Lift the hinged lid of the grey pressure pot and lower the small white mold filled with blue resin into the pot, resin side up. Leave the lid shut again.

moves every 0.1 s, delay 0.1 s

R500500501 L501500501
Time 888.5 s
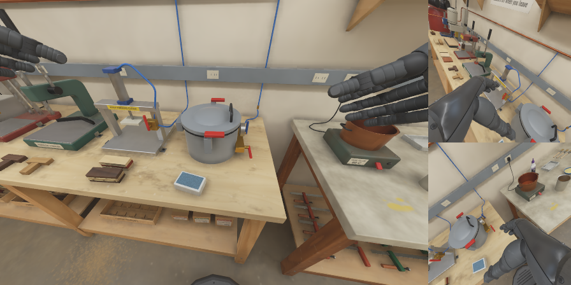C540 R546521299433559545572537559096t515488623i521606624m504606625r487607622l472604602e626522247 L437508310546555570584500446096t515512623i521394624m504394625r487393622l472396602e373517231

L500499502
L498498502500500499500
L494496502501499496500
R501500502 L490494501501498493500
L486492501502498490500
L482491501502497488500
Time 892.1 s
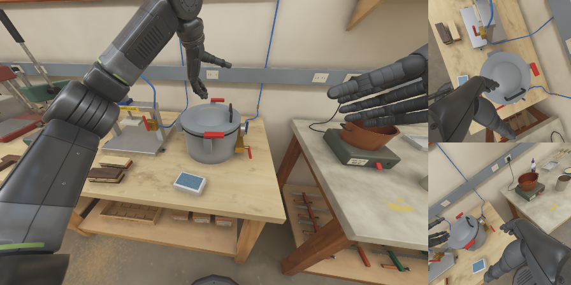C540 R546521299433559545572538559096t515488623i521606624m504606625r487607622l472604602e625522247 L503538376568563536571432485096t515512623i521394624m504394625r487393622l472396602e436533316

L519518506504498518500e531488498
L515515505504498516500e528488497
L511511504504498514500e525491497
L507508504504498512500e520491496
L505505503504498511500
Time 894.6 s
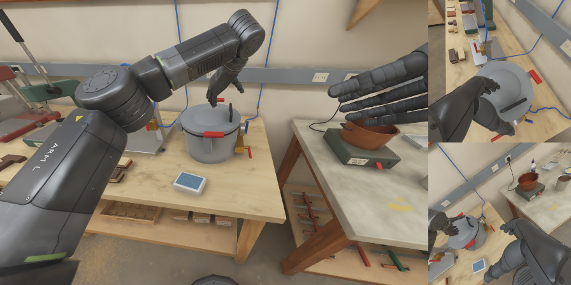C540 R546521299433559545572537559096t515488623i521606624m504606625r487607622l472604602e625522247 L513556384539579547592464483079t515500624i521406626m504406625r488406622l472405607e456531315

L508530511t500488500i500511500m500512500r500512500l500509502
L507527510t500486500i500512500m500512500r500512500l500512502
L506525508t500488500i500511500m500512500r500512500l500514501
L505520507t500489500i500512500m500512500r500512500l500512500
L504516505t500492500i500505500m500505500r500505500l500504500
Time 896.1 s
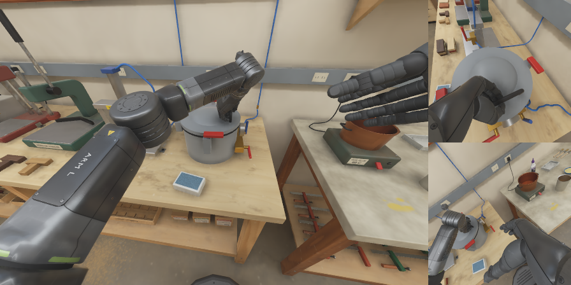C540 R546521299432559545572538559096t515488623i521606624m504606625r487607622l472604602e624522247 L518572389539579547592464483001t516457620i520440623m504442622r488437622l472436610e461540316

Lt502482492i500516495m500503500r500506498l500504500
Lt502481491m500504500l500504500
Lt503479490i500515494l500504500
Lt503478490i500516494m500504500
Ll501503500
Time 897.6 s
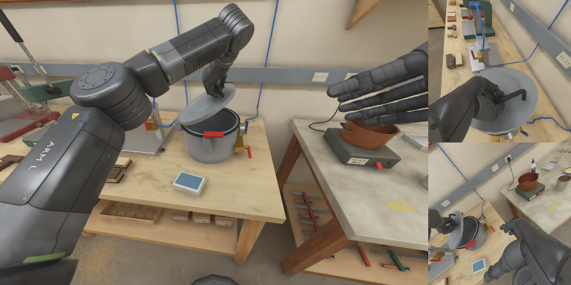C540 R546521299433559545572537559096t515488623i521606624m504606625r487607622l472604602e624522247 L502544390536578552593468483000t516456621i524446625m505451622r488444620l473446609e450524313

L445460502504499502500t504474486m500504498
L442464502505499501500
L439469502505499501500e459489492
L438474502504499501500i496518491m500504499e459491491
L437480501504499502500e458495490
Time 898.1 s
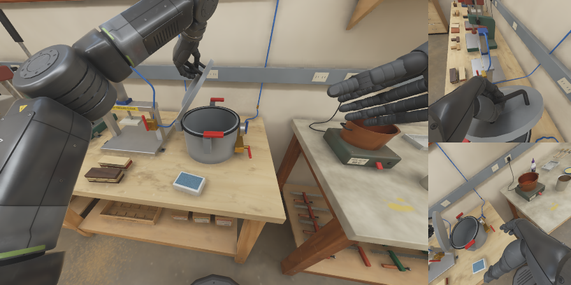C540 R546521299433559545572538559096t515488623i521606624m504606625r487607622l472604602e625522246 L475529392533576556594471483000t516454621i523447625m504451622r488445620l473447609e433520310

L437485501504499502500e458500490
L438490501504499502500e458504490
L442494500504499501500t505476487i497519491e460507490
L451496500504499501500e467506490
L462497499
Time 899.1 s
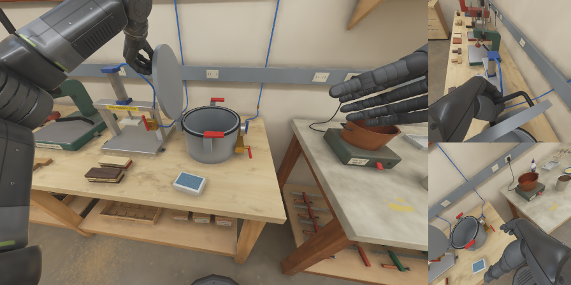C540 R546521299433559545572538559096t515488623i521606624m504606625r487607622l472604602e625522246 L444528394529574561596476483000t515458622i521444626m504452623r488444620l473447609e411523305

L497496498t500499498i501499499m500496500r500496500l500496500
Lt501507500i501492499m500488501r500490501l500491500
R499499499 Lt501516501i500487499m500484502r500486502l500486500
Lt501519501i500487499m500486502r500490501
Lt500512501i499494500m500491501r500496501l500491500
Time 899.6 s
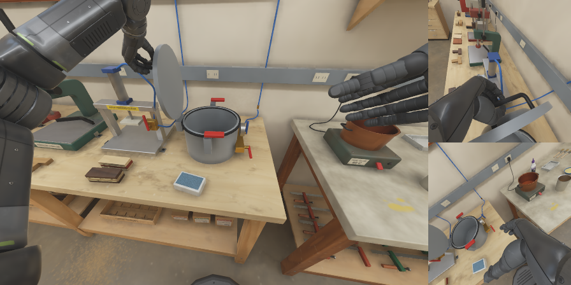C540 R546521299433559545572537559096t515488623i521606624m504606625r487607622l472604602e625522247 L444527394529573562596476483019t515470623i522433625m504437624r487432621l473434609e412523305

Lt500503501i499500501m500496501
Lt500498501
hold
hold
hold
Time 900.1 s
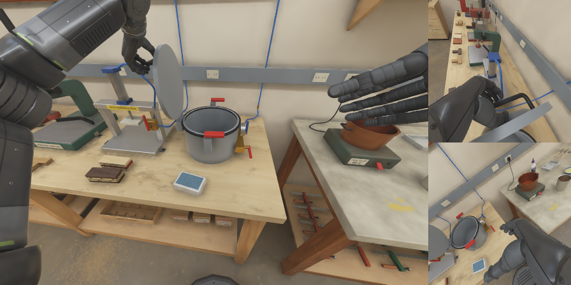C540 R546521299433559545572537559096t515488623i521606624m504606625r487607622l472604602e625522247 L444527394529573561596476483030t515476624i521431625m504431625r488430622l473428609e412523305

hold
L499486499
L497472499
L496455499
L495447498501501500500t500503500i500497500m500497500r500497500l500497500
L498442495501503501500t500508500i500491500m500491500r500492500l500492500
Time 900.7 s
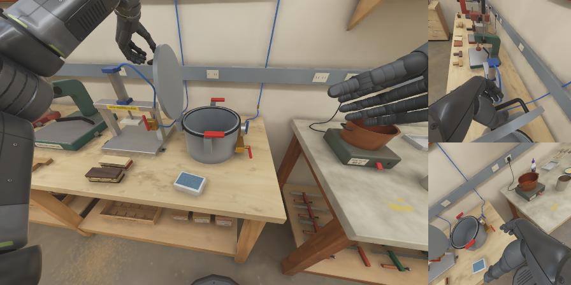C540 R546521299433559545572537559096t515488623i521606624m504606625r487607622l472604602e625522247 L442510394530573561595476482032t515477624i521429625m504429625r487429622l473427609e419516304

L502447488500505502500t500513500i500486500m500486500r500488500l500487500
L512463475500510505500t500517500i500483500m500483500r500484500l500486500e504480487
L520483464499515507500t500518500i500483500m500483500r500484500l500486499e481491486
L524498457499519508500t500517500i500484500m500484500r500484500l500488497
L524503457498520508500r500489500
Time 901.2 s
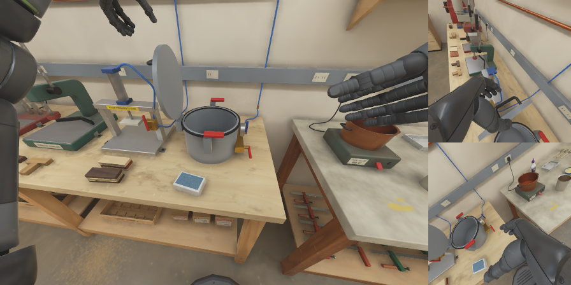C540 R546521299433559545572537559096t515488623i521606624m504606625r487607622l472604602e625522247 L449499382534576555592483465077t515499625i521406626m504407626r487407622l473407608e418508299

L523508459498520508500l500494498
L522513463498519509500e476504490
L520521466498519509500e475504488
L518526469498520508500e475507490
L515534472497520508500
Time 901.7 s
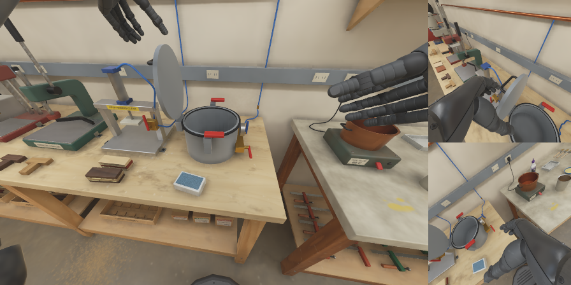C540 R546521299433559545572537559096t515488623i521606624m504606625r487607622l472604602e625522247 L460508363539583539576495435088t515505624i521401626m504402626r487402622l473403606e406511295

L513538475497520508500
L511543478497520509500
L510545479498520508500
L510546479498520508500e479521496
L510547479498520508500
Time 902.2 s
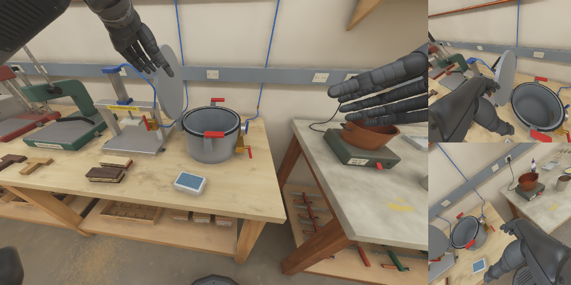C540 R546521299433559545572537559096t515488623i521606624m504606625r487607622l472604602e626522247 L466527353537589526554502416088t515505624i521401626m504402626r487402622l473403606e396521294

L510546479498519509500
L510546479498519508500
L511546480498519508500
L511546480498520508500
L511548480498520509500
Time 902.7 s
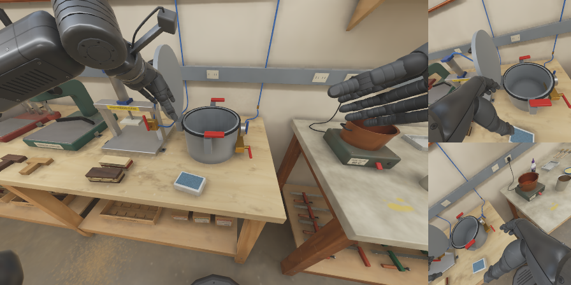C540 R546521299433559545572537559096t515488623i521606624m504606625r487607622l472604602e626522247 L470550342530595512524505403088t515505624i521401626m504402626r487402622l473403606e389531293

L510550481498519509500
L511553483498519509500
L510556486498519508500
L510559489498518508500
L509560492498517507500e500522505
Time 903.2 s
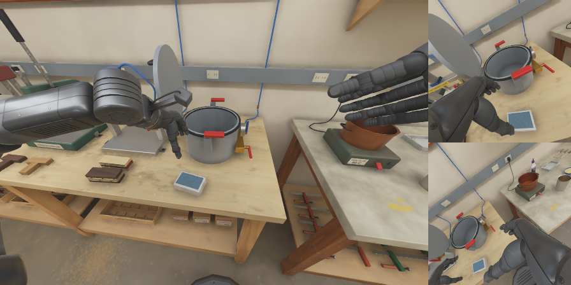C540 R546521299433559545572537559096t515488623i521606624m504606625r487607622l472604602e626522247 L475577334518598501492503400088t515505624i521401626m504402626r487402622l473403606e387542295

Re501501500 L509560495498515507500e502520506
L508559497498514506500
L506556500499512505500
L504551502499510504500
L499539503500506503500
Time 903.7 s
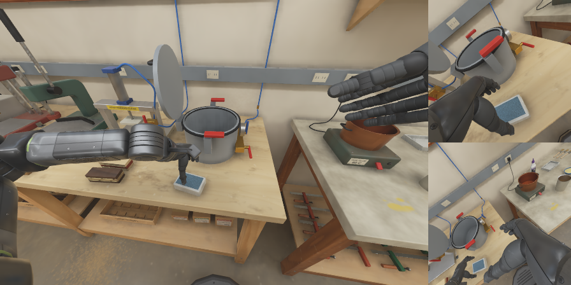C540 R546521299433559545572537559096t515488623i521606624m504606625r487607622l472604602e625522247 L478607333507600495468498405088t515505624i521401626m504401626r487402622l473403606e388553298

L496526503500503501500
L496513502
L498504501
hold
hold
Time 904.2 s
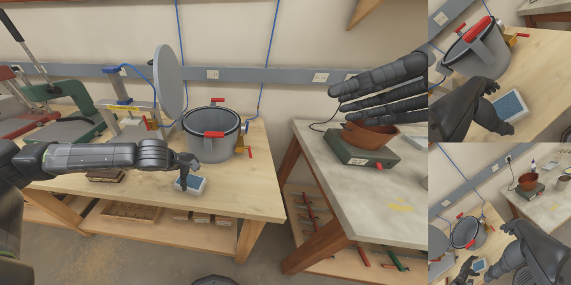C540 R546521299433559545572537559096t515488623i521606624m504606625r487607622l472604602e625522247 L477612334507600495467498406088t515505624i521401626m504401626r487402622l473403606e388556297

hold
hold
L500499501
L501499501
hold
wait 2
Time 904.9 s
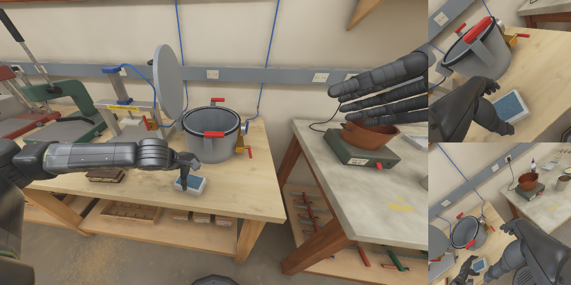C540 R546521299433559545572537559096t515488623i521606624m504606625r487607622l472604602e625522247 L477612334507600495467498406088t515505624i521401626m504401626r487402622l473403606e388556298

L500509499
L499519498e502505501
L499524497
L499520498500499500500
L500513499
hold
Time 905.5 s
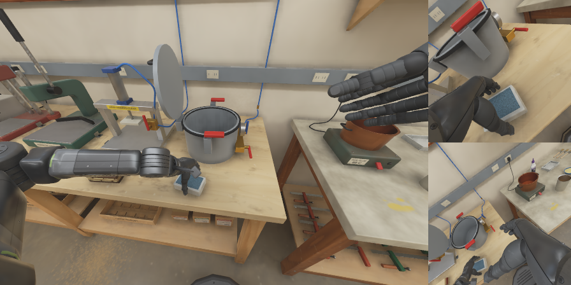C540 R546521299433559545572537559096t515488623i521606624m504606625r487607622l472604602e625522247 L477620334507600495468498405088t515505624i521401626m504401626r487402622l473403606e388559298

hold
L500499499
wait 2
Lt500497500i500502500m500502500r500502500l499503501
Lt500495500i500504500m500504500r500504500l500505502
Li500504500m500504500l500505502
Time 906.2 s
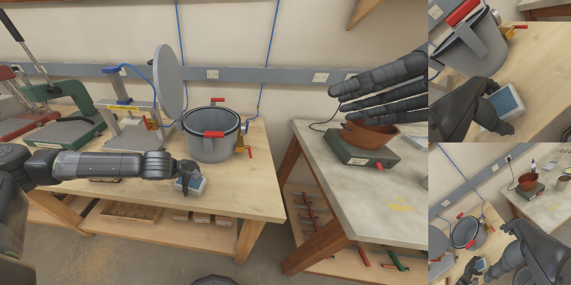C540 R546521299433559545572537559096t515488623i521606624m504606625r487607622l472604602e625522247 L477621333507600495468498405084t515502625i521403626m504403626r487403622l473408608e388559298

Lt500496500i500504500m500505500r500504500l500506501
Lt500496500i500504500m500505500r500504500
Lt500496500i500504500m500505500r500504500l499498500
Lt500496500i500504500m500505500r500504500
Lt499500500i500504500m500505500r500504500
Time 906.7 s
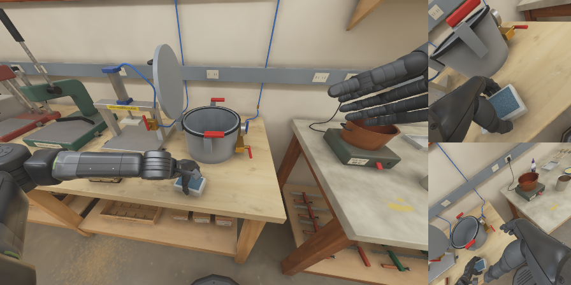C540 R546521299433559545572537559096t515488623i521606624m504606625r487607622l472604602e625522247 L477620333507600495468498405072t516497625i521409626m504410626r487409622l473414610e388559298

Li500504500m500505500r500504500
Lt500502500i500504500m500505500r500504500
Li500504500m500500499r500505500
Li500504500m500499500r500505500
Li500504500r500505500
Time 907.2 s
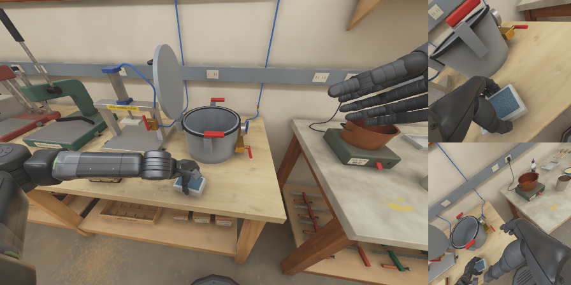C540 R546521299433559545572537559096t515488623i521606624m504606625r487607622l472604602e625522247 L477621333507600495468498405069t515499624i521415626m504414625r488416622l473411609e388559298

Lt500493500i500502500m500503500
Lt500484500i500505499m500506499r500501500l500499500
Lt501476499i500508499m500507499r500502499
L500497500t500479499i500509499
L499487500t500478499i500512500m500507500
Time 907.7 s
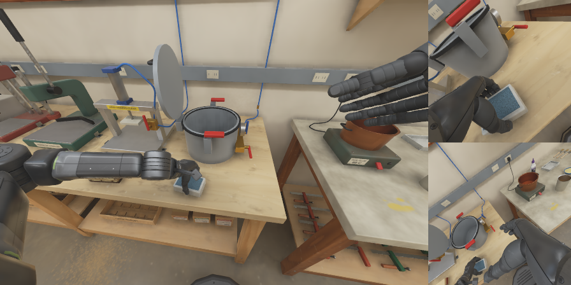C540 R546521299433559545572537559096t515488623i521606624m504606625r487607622l472604602e625522247 L477621333507600495468498405065t516496624i521415625m504416625r487417621l472410609e389559298

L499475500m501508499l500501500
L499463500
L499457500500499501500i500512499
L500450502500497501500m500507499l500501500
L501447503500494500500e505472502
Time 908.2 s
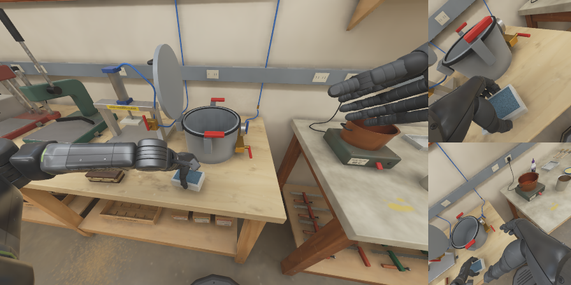C540 R546521299433559545572537559096t515488623i521606624m504606625r487607622l472604602e626522247 L477604334506600496470498405064t516496624i521416626m504416625r487417621l473412609e388553297

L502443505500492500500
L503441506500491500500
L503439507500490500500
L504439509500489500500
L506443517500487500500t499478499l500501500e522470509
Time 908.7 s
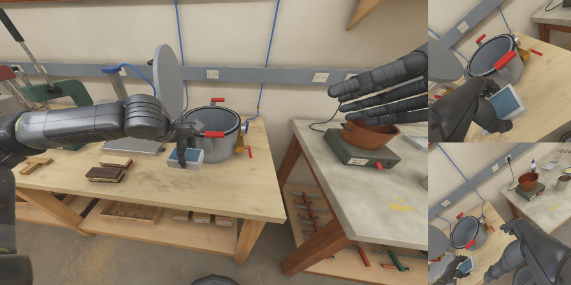C540 R546521299433559545572537559096t515488623i521606624m504606625r487607622l472604602e625522247 L478577337507600497484498401064t516496624i521416626m504416625r487417621l473412609e393539299

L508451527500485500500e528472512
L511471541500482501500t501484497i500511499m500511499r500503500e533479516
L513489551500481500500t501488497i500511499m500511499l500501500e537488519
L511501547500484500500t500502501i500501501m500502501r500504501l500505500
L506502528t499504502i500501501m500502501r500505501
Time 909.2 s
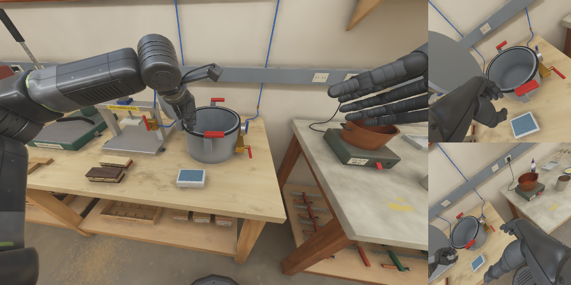C540 R546521299433559545572537559096t515488623i521606624m504606625r487607622l472604602e625522247 L482564354508600498510497401018t516467622i521435624m504431624r488421621l473414609e408530307

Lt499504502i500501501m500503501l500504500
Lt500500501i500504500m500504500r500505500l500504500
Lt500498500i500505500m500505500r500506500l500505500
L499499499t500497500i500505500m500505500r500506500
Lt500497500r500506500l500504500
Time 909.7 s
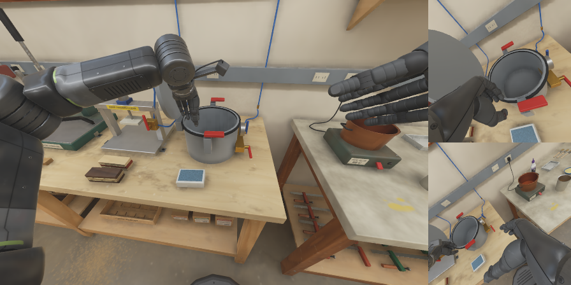C540 R546521299433559545572537559096t515488623i521606624m504606625r487607622l472604602e625522247 L483564358508600499514498401020t515471624i521437625m504435625r488429622l473422609e410530308

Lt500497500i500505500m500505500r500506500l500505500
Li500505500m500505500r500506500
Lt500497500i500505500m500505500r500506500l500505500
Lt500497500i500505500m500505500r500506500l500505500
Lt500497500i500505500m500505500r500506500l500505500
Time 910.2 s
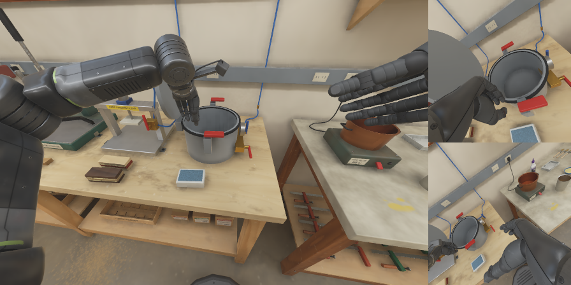C540 R546521299433559545572537559096t515488623i521606624m504606625r487607622l472604602e625522247 L483564358508600499514498401007t515467624i521445626m504443625r488439622l473430609e409530307

Lt500497500i500505500m500505500r500506500l500505500
Lt500496500i500503500m500505500r500506499l500505500
L498502494500501500500t500504500i500490500m500492500r500494499l500502500
L495507485500503500500t500510500i500488499m500489499l500495500
L491516474500506500500t500516500i500479499m500483500r500486500l500490500
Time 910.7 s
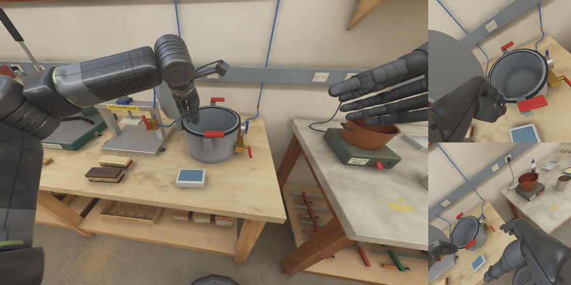C540 R546521299433559545572537559096t515488623i521606624m504606625r487607622l472604602e625522247 L483565357508600499513498401005t515465624i521445626m504444625r487442621l473435609e408531307

L488527465500508500500t500518500i500481500m500484500r500486501l500485500
L487538463500509500500t500519500i500478500m500483501r500482501l500483500
L489548467500508500500t500519500i500480500m500480500r500479500l500483499e475522490
L494554475499507500500t500519500i500481500m500478500r500482501l500485497e482524494
L498558483499505500500t500515500i500485500m500481500r500483500l500489496e490524499
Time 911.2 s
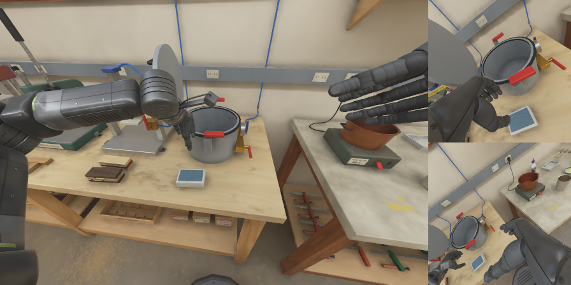C540 R546521299433559545572537559096t515488623i521606624m504606625r487607622l472604602e626522247 L479582342508600498501498400062t515492624i521414625m504417625r487416622l472411609e396540303

L501558491499503500500m500489500r500488499l500492497
L502555498500502500500l500496498
L500547502l500498499
L497535503
L495521503
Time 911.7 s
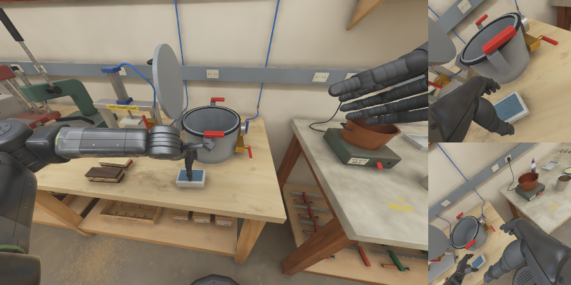C540 R546520299433559545572537559096t515488623i521606624m504606625r487607622l472604602e625522247 L478609339507600497496497400087t515505624i521402625m504402625r487401621l472401605e395552304

hold
L499502500
hold
hold
L500509500
L499518500e501506501
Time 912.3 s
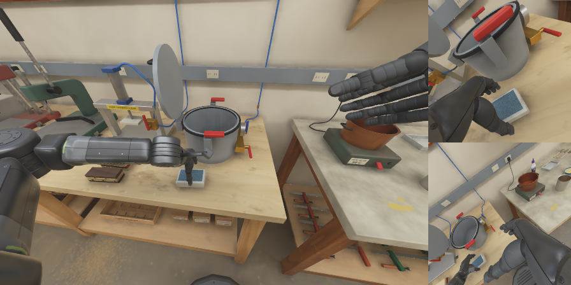C540 R546520299433559545572537559096t515488623i521606624m504606625r487607622l472604602e625522247 L478611340507600497496498400087t515505624i521402625m504402625r487401621l472401605e395554304

L499524499
L499520499
L500513499500499500500
hold
hold
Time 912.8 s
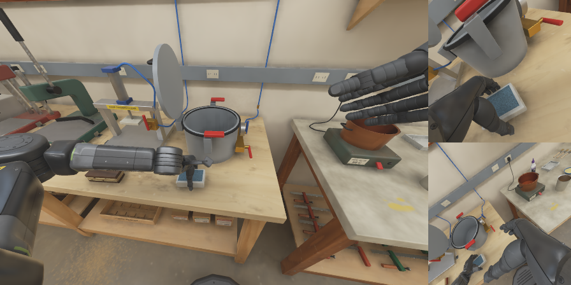C540 R546520299433559545572537559096t515488623i521606624m504606625r487607622l472604602e625522247 L478620340507600497497497400087t515505624i521402625m504402625r487401621l472401605e396557304

hold
Lt500495500i500505500m500505500r500506500l500516504
hold
Lr500506500
Lt500496500i500504500m500505500r500506500l501501501
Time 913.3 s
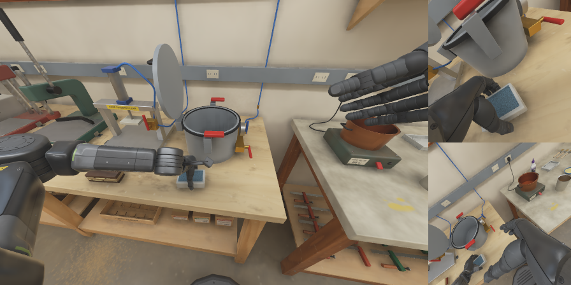C540 R546520299433559545572537559096t515488623i521606624m504606625r487607622l472604602e625522247 L477620340507600497497497400078t515500624i521407626m504406625r487407621l472416609e396557304

Lt500495500i500504500m500505500r500506500
Li500504500m500505500r500506500
Lt500496500i500504500m500505500r500505500
Lt500501500i500504500m500505500r500505500
Li500504500m500505500r500505500l500499500
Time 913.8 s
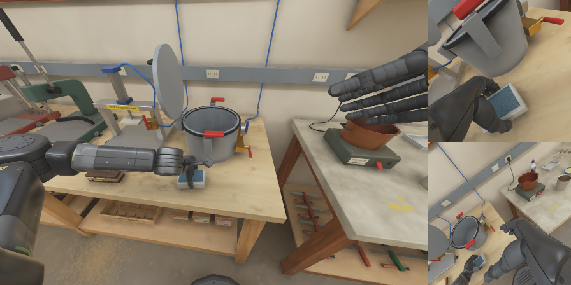C540 R546520299433559545572537559096t515488623i521606624m504606625r487607622l472604602e625522247 L477620340507600497497497400068t515496624i521412625m504413626r487415621l473414609e396557304

Lt500496500i500501500m500500499r500501500
Lt500486500i500504500m500500499
Lt500478499i500507500m500502499r500501500
L499492499t500477499i500510500m500505500
L498481499i500512500m500507500
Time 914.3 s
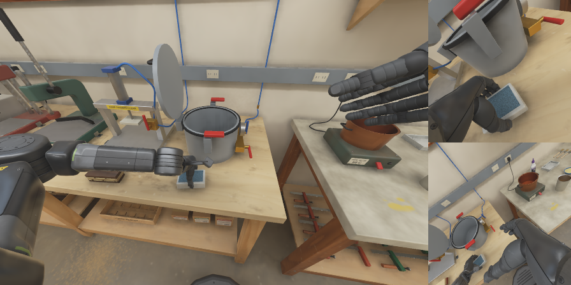C540 R546520299433559545572537559096t515488623i521606624m504606625r487607622l472604602e625522247 L477620340507600497497497400065t515494625i521413625m504413625r487415621l473413609e396557304

L498468498
L498458497i500513499e494478495
L498452496500499499500e497475495
L499447496500497499500e498475496
Re500501500 L499444496500495500500e502474498
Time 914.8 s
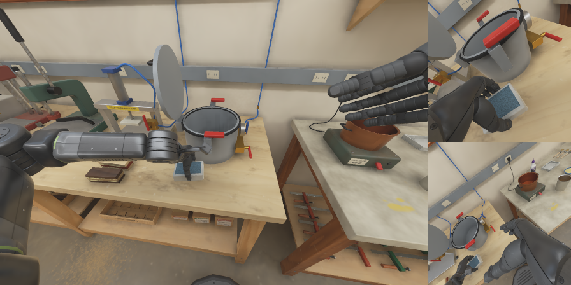C540 R546521299433559545572537559096t515488623i521606624m504606625r487607622l472604602e625522247 L476601338508600497499497400064t515494625i521414625m504414625r487415622l473413609e394548302

L500439497500495500500e506470498
L501437497500494500500e507468498
L501436496500494500500e509469498
L502439502500493501500e513472501
L504444514500491501500e520472504
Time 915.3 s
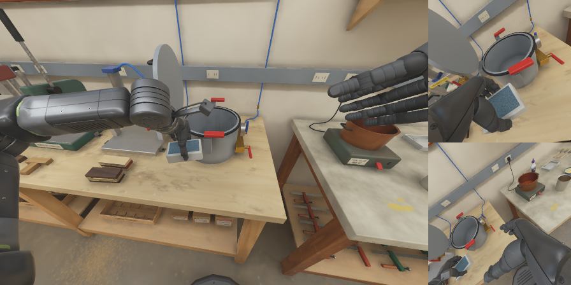C540 R546521299433559545572537559096t515488623i521606624m504606625r487607622l472604602e625522247 L477572338508600499509498400064t515494625i521414625m504414625r487415622l473413609e397534301

L509458530500489500500e525478509
L513478545500488500500e532487515
L515497555500488500500e535497519
L515507560500488500500e537502520
L515510560501488500500e539504519
